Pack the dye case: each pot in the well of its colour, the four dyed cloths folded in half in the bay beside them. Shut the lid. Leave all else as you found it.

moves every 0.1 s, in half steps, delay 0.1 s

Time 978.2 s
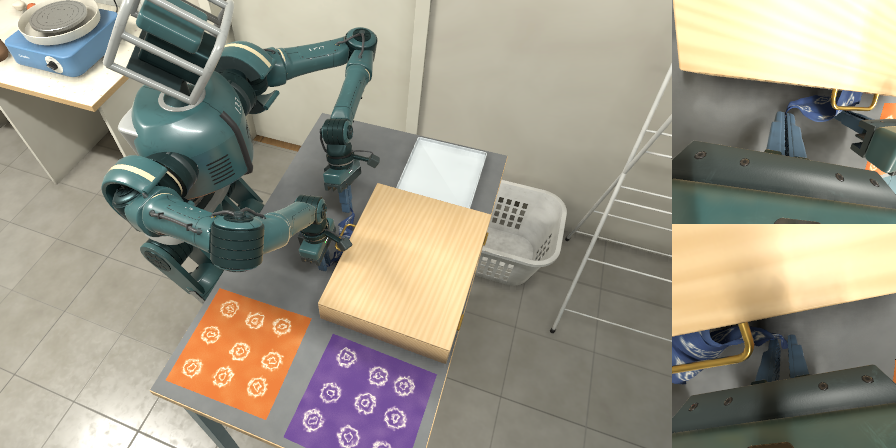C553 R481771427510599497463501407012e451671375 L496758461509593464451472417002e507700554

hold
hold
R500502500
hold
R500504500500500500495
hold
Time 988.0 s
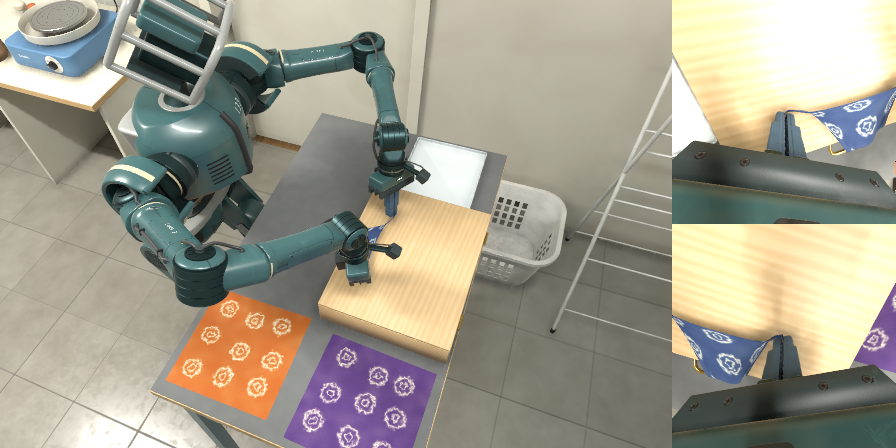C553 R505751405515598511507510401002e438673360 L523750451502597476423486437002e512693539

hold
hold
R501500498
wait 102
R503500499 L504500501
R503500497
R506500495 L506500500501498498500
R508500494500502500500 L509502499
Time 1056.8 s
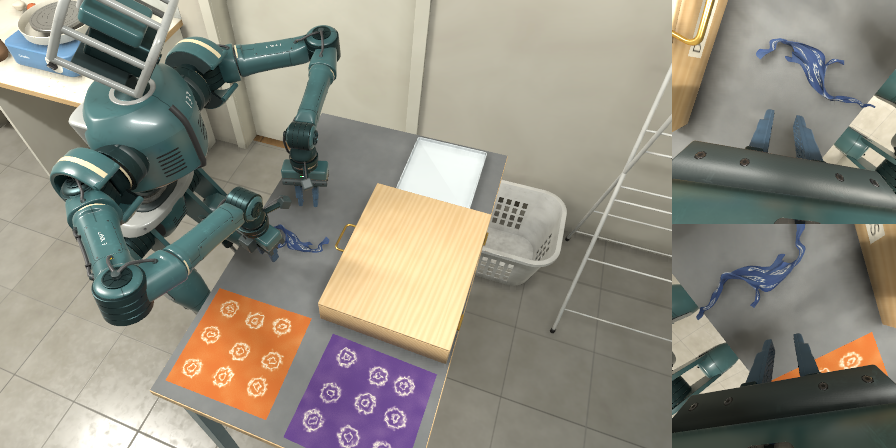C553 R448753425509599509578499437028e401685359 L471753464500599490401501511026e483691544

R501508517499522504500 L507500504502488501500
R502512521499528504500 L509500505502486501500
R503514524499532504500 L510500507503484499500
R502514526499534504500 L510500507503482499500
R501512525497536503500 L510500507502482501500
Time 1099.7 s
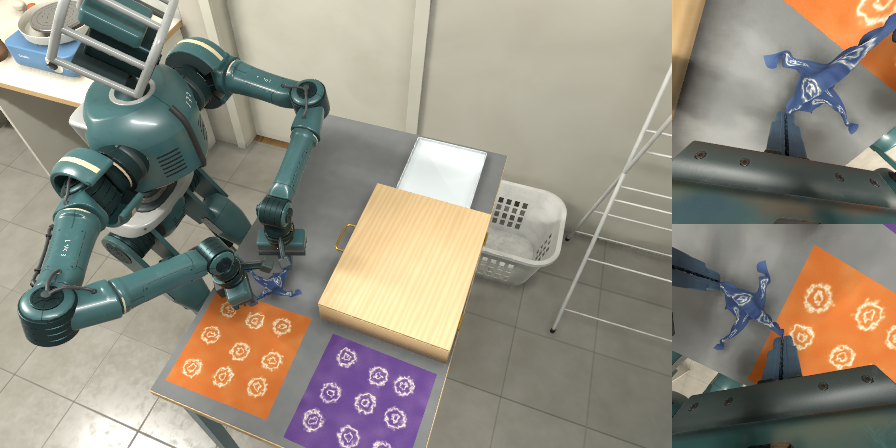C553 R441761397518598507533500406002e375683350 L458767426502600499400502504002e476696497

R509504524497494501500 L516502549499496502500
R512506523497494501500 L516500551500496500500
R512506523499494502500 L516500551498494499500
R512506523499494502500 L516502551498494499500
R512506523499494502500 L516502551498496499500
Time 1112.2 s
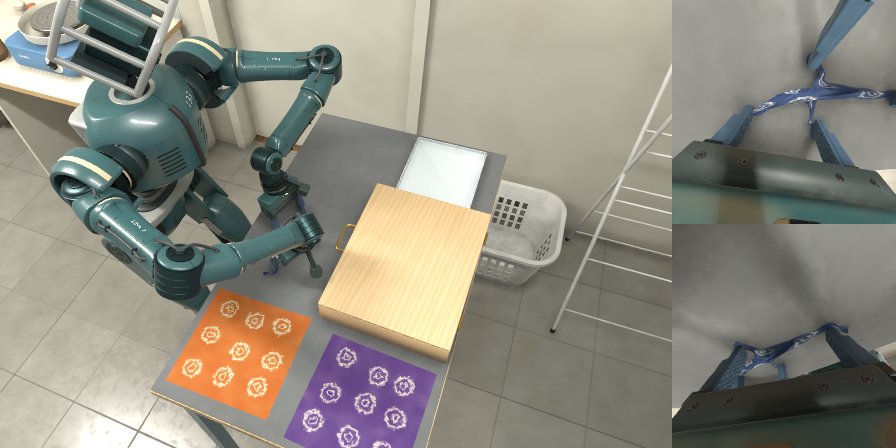C553 R459770436472590532425501434110e421692374 L458770461518597487437501422083e484696531

R498524499502500501500 L501522503
R498520499 L501520503
R498518499 L501516503
R498516499
R498514499 L501514503
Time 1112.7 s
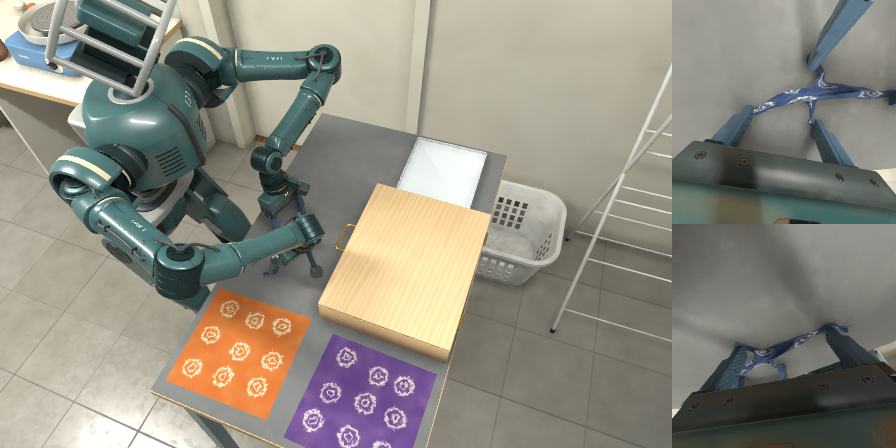C553 R459770436472590532425500434110e421692375 L458770461518597486437501422083e484697531

hold
L501512503
R498512499
L501514503
R498514499
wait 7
L499514502504498499500
R500514500501498498500 L497514501506498500500
R502516501499496497500 L496514501
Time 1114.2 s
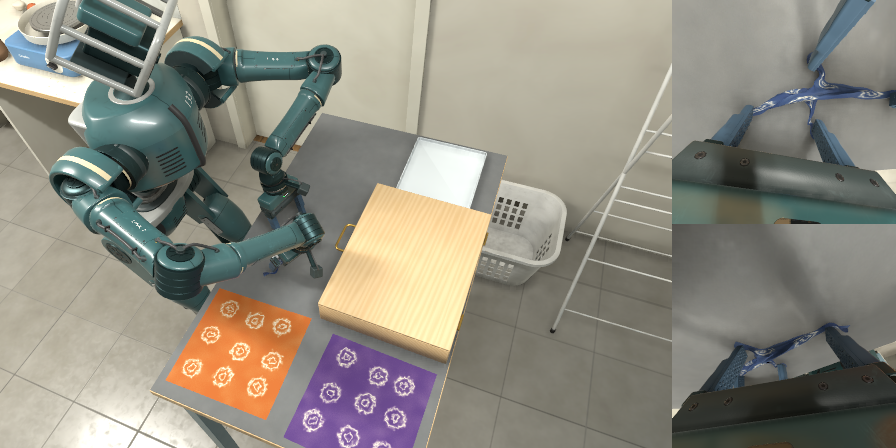C553 R459770436472590532425500433110e421692374 L458770461518597487438501422083e484697531

R504516499497494497500 L492514500504498501500
R508514500495494494500 L487514500504496501500
R512514502494492492500 L485514500504496499500
R514514502492492491500 L483516501504496499500
R514514502494492492500 L481516500504496501500
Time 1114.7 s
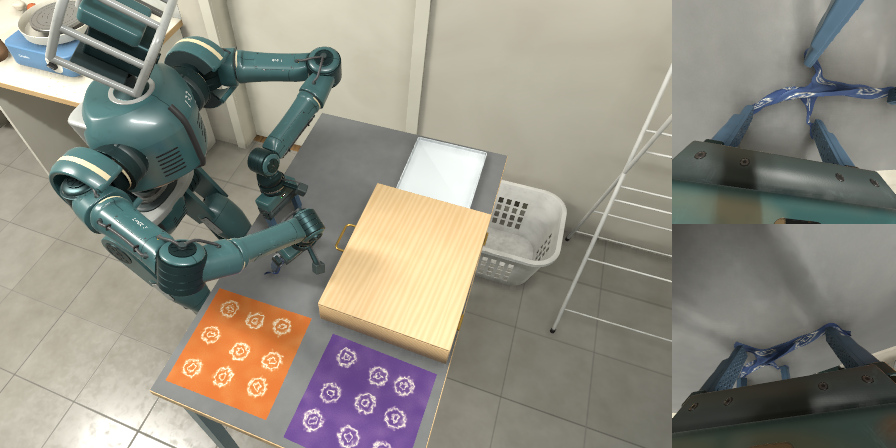C553 R460770436474592527429500430110e422691376 L456770460519597488441501419082e484697529

R514514502494492492500 L481514500506498502500
R516514501492492491500 L481514500506498502500
R516514501494492492500 L482516503506496502500
R515514500494492492500 L482516503
R515514500492492491500 L480514502506498502500
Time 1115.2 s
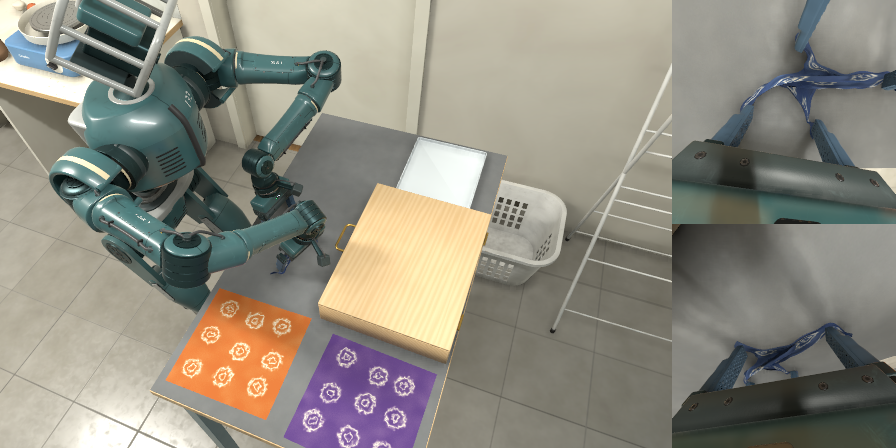C553 R463770437477595521433500425110e424689379 L453770460519598489445501417082e484698527

R514514502492492491500 L480514502506498502500
R514514502494494492500 L482514503506498502500
R514514502496494492500 L482514503506498502500
R512514502495494494500 L485516502
R510514501497496495500 L487514502506500500500
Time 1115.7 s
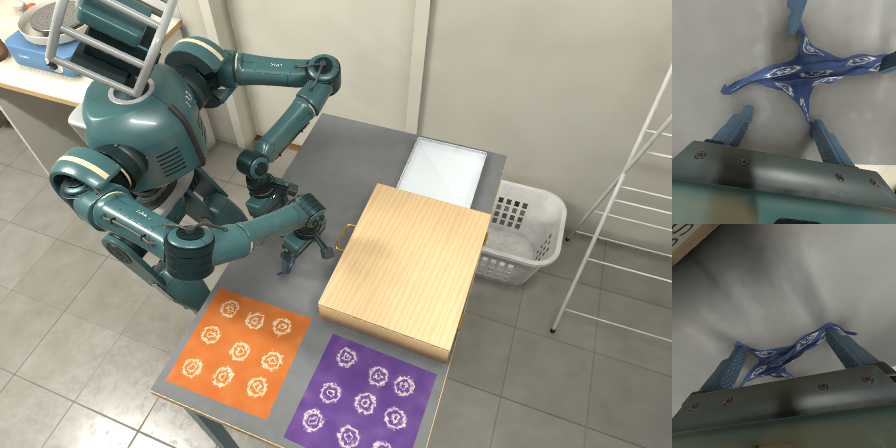C553 R466770437483597514438500422110e426688381 L450770459518598490448501415082e484699524

R506514500499498496500
R504514499499498497500 L491516503
L492516504504502501500
R504514499
L495514503
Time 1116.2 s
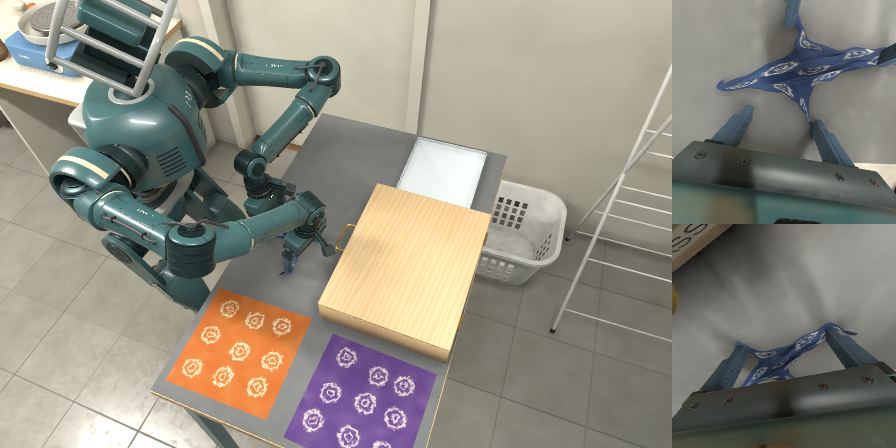C553 R467770438484598512439500421110e426687382 L449770459519598489449500414082e484699523

hold
hold
hold
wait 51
L498514506
L500514508
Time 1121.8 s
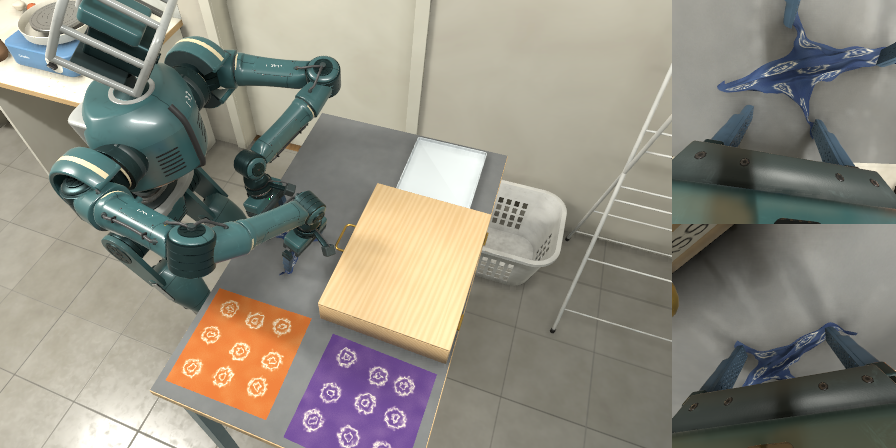C553 R467770438484598512439500420110e427687382 L448770459519598490449501414082e484699523

L502512513
L503508516
L506502514506502500497
L506496508506502500522
L505490504507506504500
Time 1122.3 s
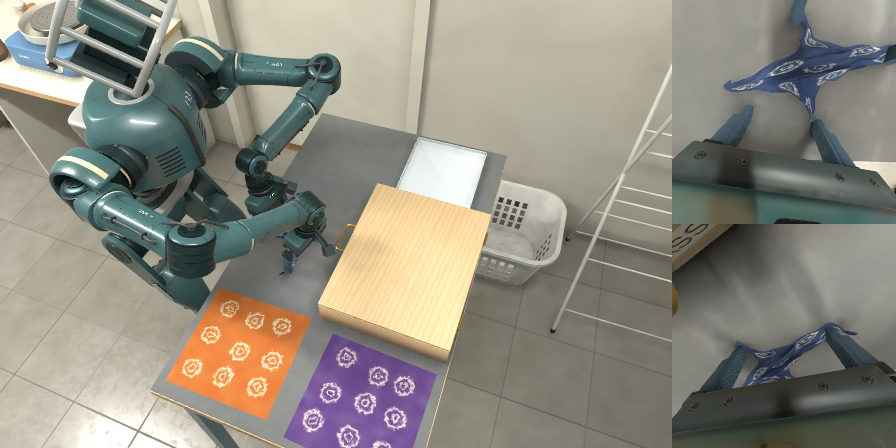C553 R467770438484598512439500420110e427687382 L449770462518598491448501415081e484699525

L504486499510510507500
L510488501510512509500
L511494504509514511500
L515500505510514514500
L516504503509514511500
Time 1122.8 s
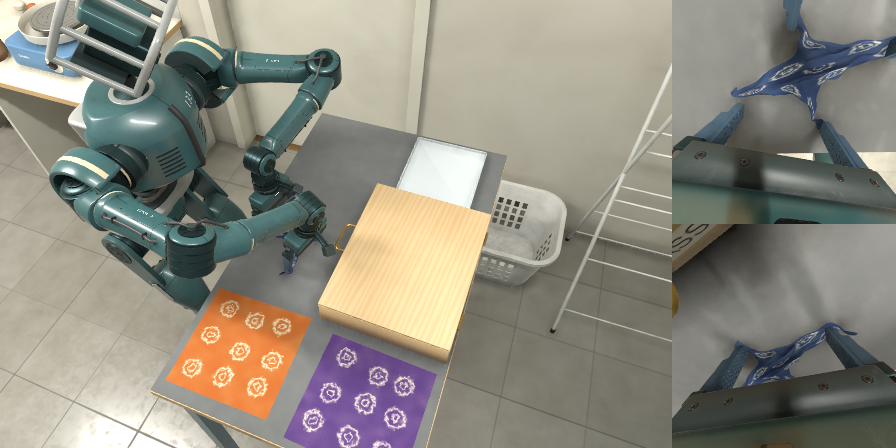C553 R467770438484598512439500420110e427687382 L451767462509600497439503421106e484696526

L514506502508512509500
L511506504506508508500
L508504502505506506500
L506502500503504503500
hold
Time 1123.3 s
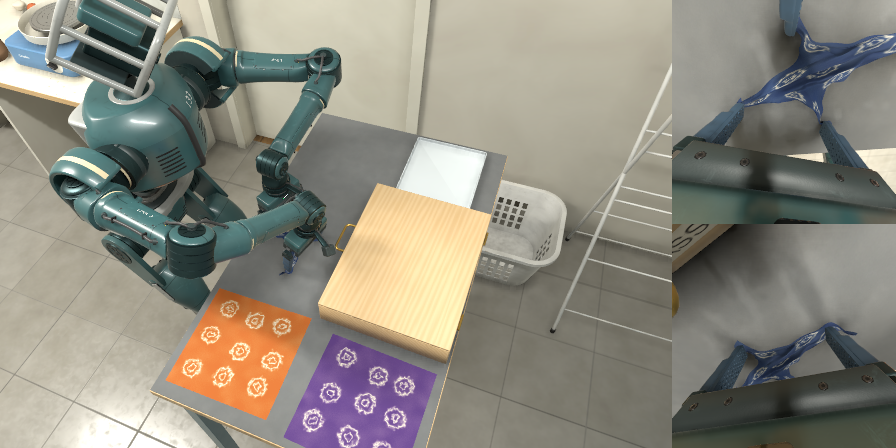C553 R467770438484598512439500420110e427687382 L453768463502600503432503427106e484697528

hold
L502502501
hold
hold
hold
L503502499
L504502499
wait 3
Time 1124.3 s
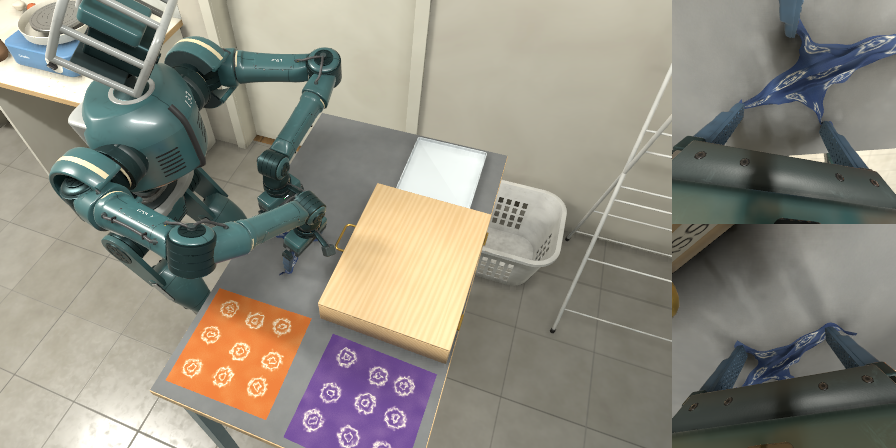C553 R467770438484598512439500420110e427687382 L454768463502600503432504427106e484697528

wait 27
L503504499499500502504
L501512498
L501520498
L501524498497498501500
L501524498
L501526498
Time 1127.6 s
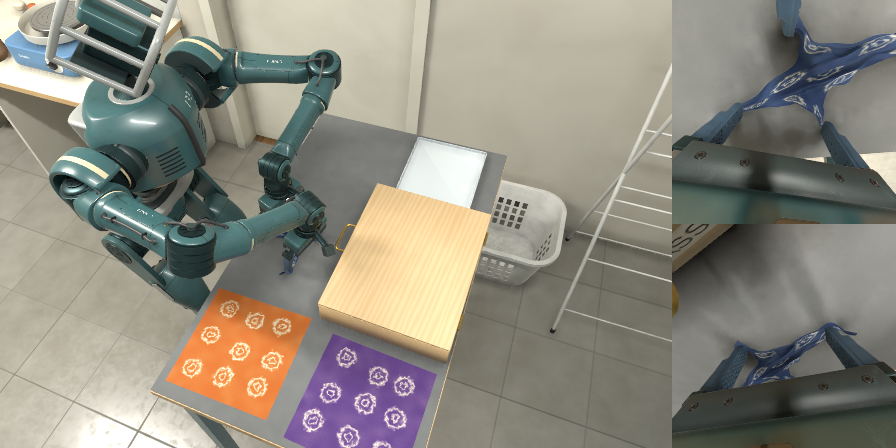C553 R467770438484598512439500420110e427687382 L454770463500600502432502427109e484698529

L501522498500500500500
L501520498
L503518499
L503516499
hold
hold
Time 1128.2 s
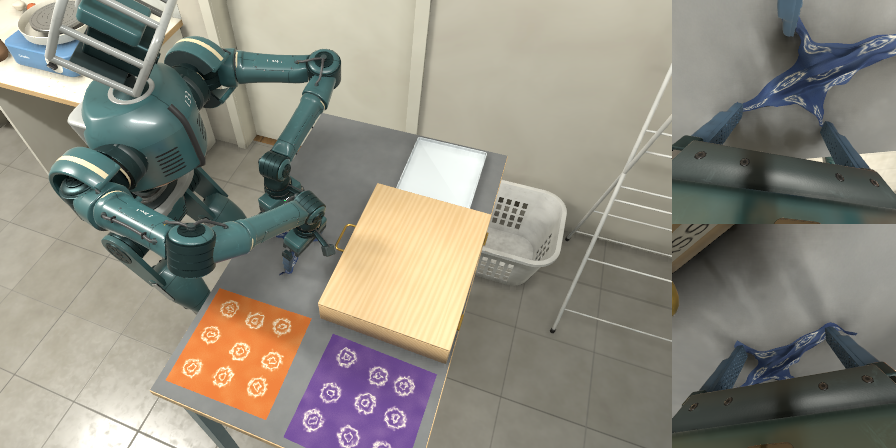C553 R467770438484598512439500420110e427687382 L454770463500600501432501427109e484699529

L501514498
hold
L501516498
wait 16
R504516499 L501516498502498501500
L499516497503498499500
R504516499501498498500 L497516497503496499500
R506516500 L494516498503494499500
R508516500499496497500 L492516498503494499500
R510516501 L489516496502494501500
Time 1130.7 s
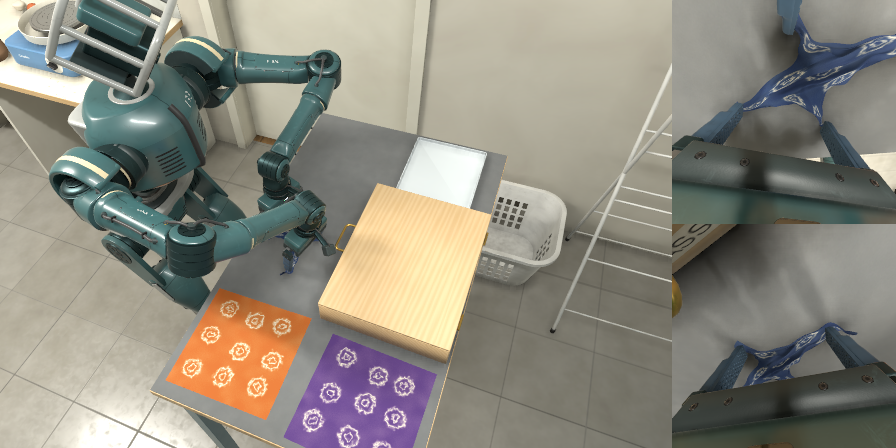C553 R467770438485598512440500420110e427687383 L453770462501600500434501425109e484699529

R512516502501496498500 L484516497504492501500
R512516502501496498500 L480516496504490501500
R511516504501494498500 L478516497502490501500
R511516504501494498500 L478516497504490501500
R513516504501494498500 L478516497504490501500
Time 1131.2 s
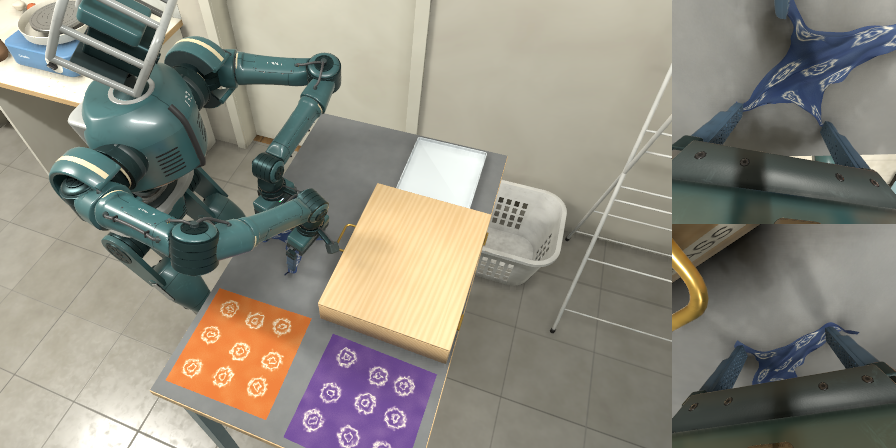C553 R469770438485598511443500418110e428687384 L450770461502600500441501419109e484700526

R513516504 L478516497504490501500
R511516504499496497500 L477516499504492501500
R511516504499494497500 L479516500504492501500
R511516504501494498500 L477516499504492501500
R511516504501496498500 L477516499504492501500
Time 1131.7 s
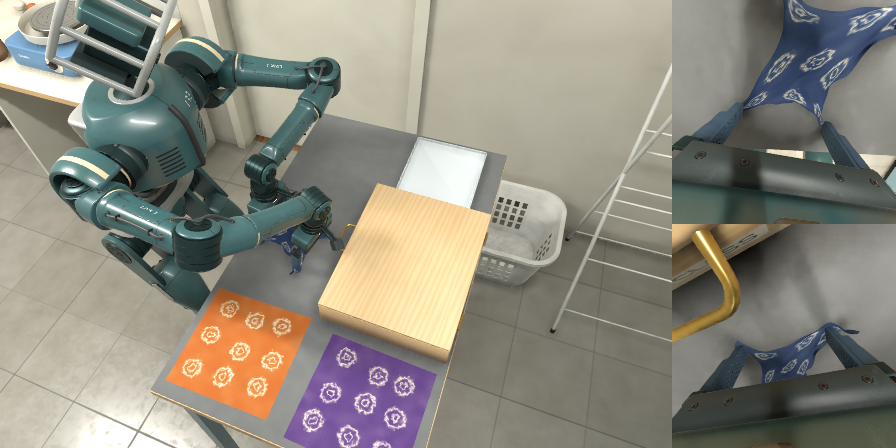C553 R471770439486599509446500416110e429688386 L446770460502600500449501414109e484700523

R511516504501496498500 L477516499504492501500
R511516504501494498500 L477516499503490503500
R511516504501494498500 L477516499505492504500
R513516504499494497500 L475518499505492504500
R513516504 L477516499504492501500
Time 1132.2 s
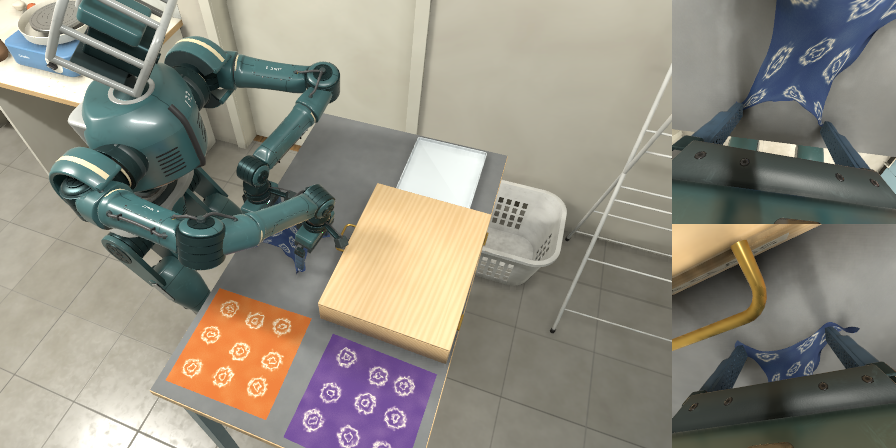C553 R473770440487599508449500414109e430688388 L441770459502600500456501410109e483702520

R511516504501496498500 L479516500504492501500
R510516503501496498500 L481516500503494503500
R510518503 L483516501505496504500
R508516502501496498500 L485516502505496504500
R508516502 L487516502
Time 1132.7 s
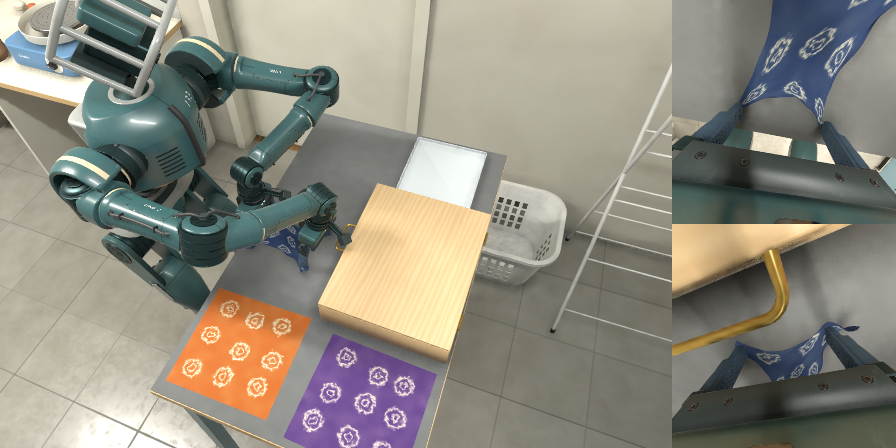C553 R475770441487599507452500412110e431689389 L438770458502600500463501407109e482702517

L487516500503498503500
hold
hold
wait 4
R506516500 L491516503505502504500
R506516500501498498500 L491516503507502504500
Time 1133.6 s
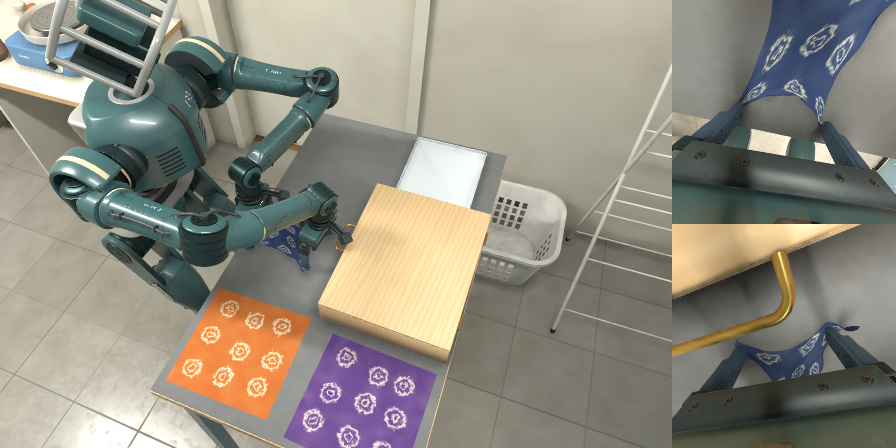C553 R475770441487599507453500412110e431689390 L437770458502600500465500406109e482703516

R506516500 L488516505507504504500
R509516499 L485516508507504504500
R511516499499498497500 L482516509
R511516497499500496500 L482516511
R510516495499500496500 L481516513
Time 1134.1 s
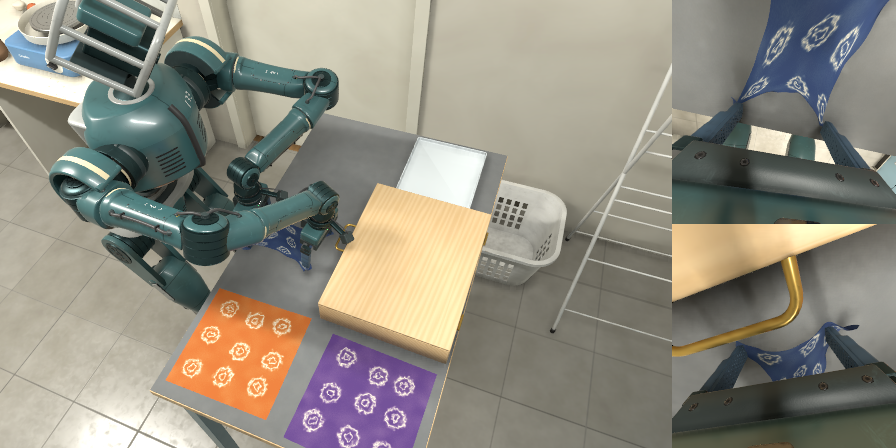C553 R476770441488599507454500411109e431689390 L435770458501600500465500407110e482703516

R510516495 L479516512
R513516493499500496500 L479518512
R513516493 L483518514
L483516514
R510516495
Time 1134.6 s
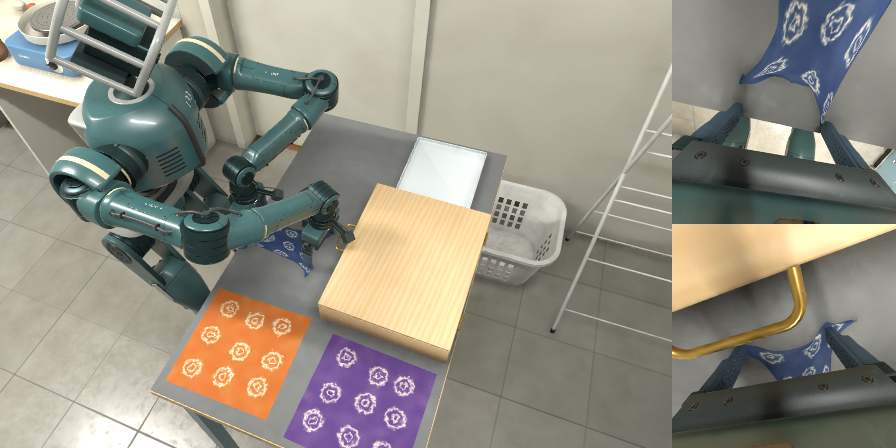C553 R477771441490599506453500412110e432689391 L433771459501600499465499406110e482704515

R510516495499498496500 L488518511
hold
hold
R506516495501500498500
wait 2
L495516509
L498516508
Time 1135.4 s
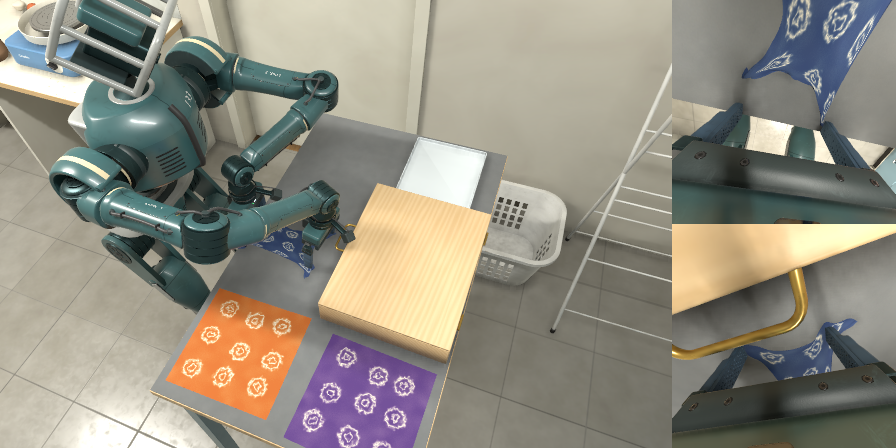C553 R478771441491599505453500412110e432688391 L432771459501600499465499406110e482704515

R503516497 L505516506
L510516503
R501516496 L512518502
L514516502
R501514498
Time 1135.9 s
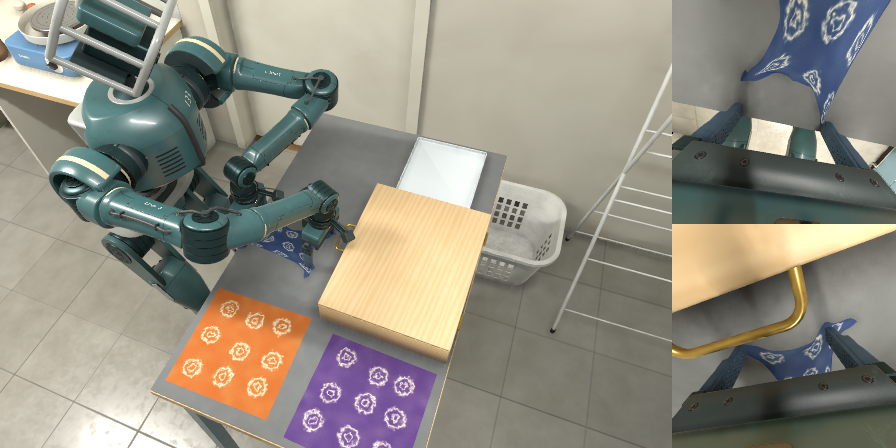C553 R478771441491599505453501412110e432688391 L432771459499600500463499407110e482704515

R501510498 L512512502
R501506498 L512506502
R501498496 L510500503
R501488496 L505490504
R500480500500502500500 L501480503504496499500
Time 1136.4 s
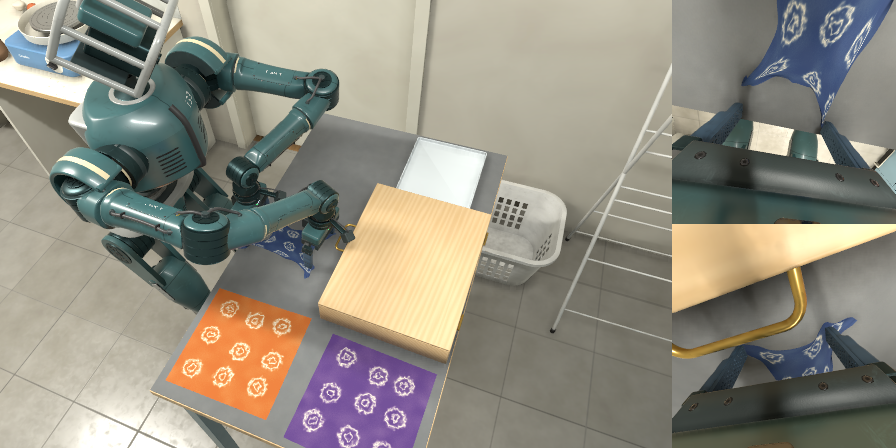C553 R478770440491599505453500412110e431688390 L434770459499600501463501407110e482703516

R498474499502512501500 L501474503502488501500
R497474495504522501500 L503474505499478504500
R497476491504526501500 L506476508498472506500
R493478489504528501500 L508478513498470506500
R490482484504528501500 L512482516498472506500
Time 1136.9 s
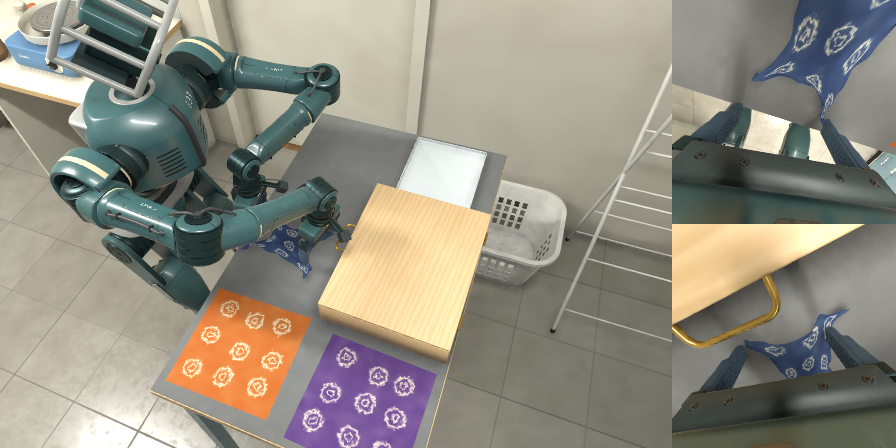C553 R477764439492599509442502419110e429685387 L435764460497600501477501403110e483701519

R488486479504528501500 L512486521498472506500
R486492477504528501500 L512490523498472506500
R486496477504528501500 L514494523498472506500
R486496477504526501500 L514496523498472506500
R486496477504526501500e478488476 L513496525498472506500
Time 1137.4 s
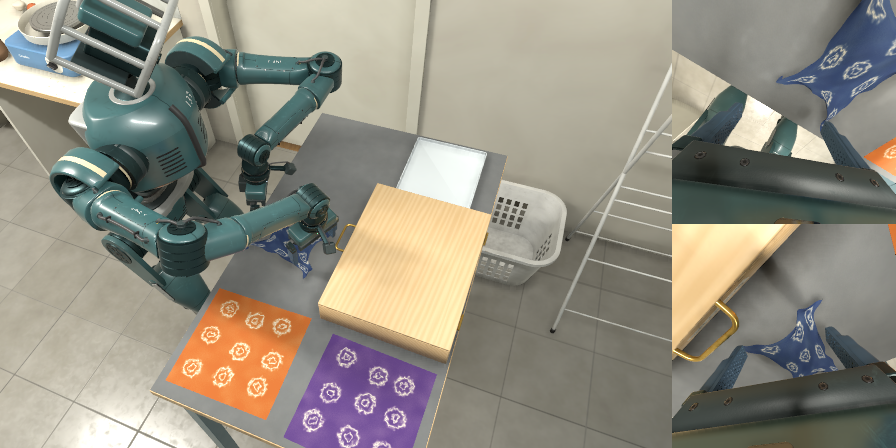C553 R474760434494599514422504437110e424682380 L438760466491600497503498400110e484700530

R484498476503528503500 L514498523498472506500
R484498476503528503500 L516498524498472506500
R486498477504526501500 L516496522498472506500
R484498476504526501500 L518496522498472506500
R482498478504528501500 L521498519498472506500
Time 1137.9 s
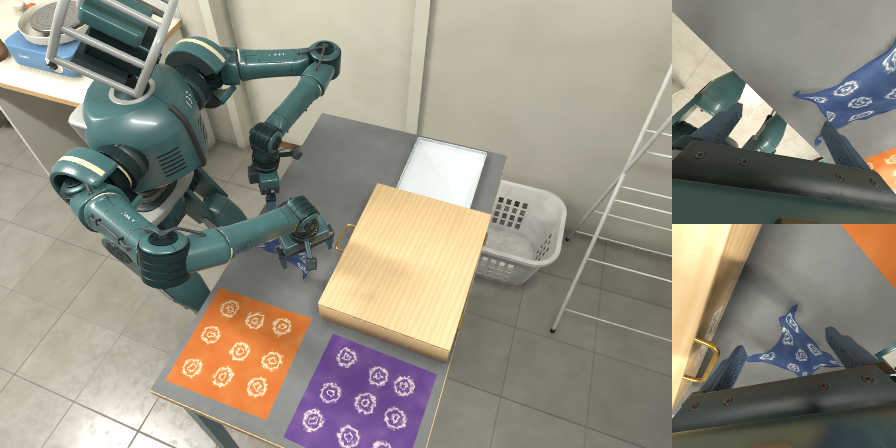C553 R470759427496598519409505459110e417680373 L442759472487599492530496405110e483701544

R479498481504528501500 L523498513498472506500
R477498487504528501500 L526500510498472506500
R476500488504528501500 L527502506498472506500
R475500492504528501500 L529502503498472506500
R472502496503526503500e475486486 L530502499498472506500
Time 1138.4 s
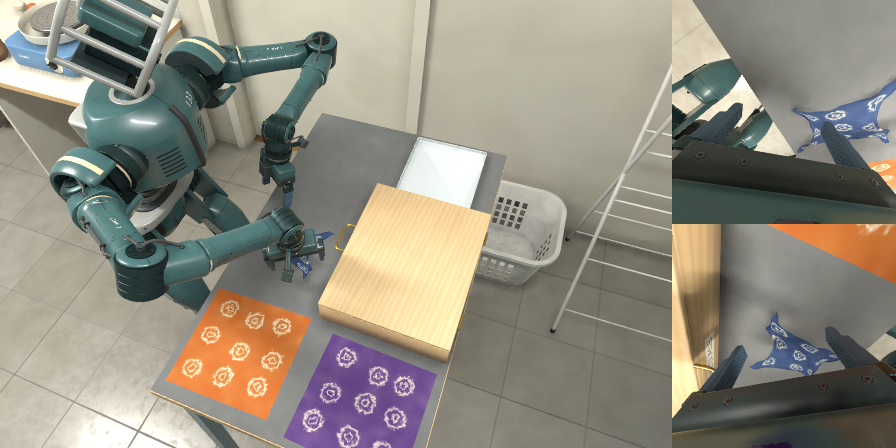C553 R465759423501597523401505485110e409678366 L448758476485598486554496416110e480701555

R471502499503526503500 L528502496498472506500
R472502502504528501500 L529502494498472506500e495496515
R472502502504528501500 L529502494499472504500
R472502502504528501500 L529502494499472504500
R474502502502526501500 L527502494498472506500
